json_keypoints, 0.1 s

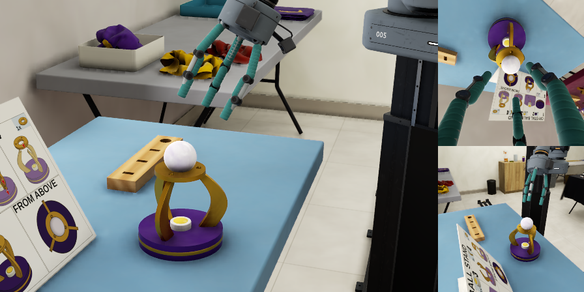R 604 -88 271, 46 -16 -87, -12 96 -25, 82. Camera 1404 788 614, -65 -68 -34, -73 69 2
{"arm": {"points": [548.7, -68.5, 375.6, 610.7, -137.0, 283.6, 598.0, -39.1, 258.5]}}

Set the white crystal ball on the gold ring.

{"done": true}
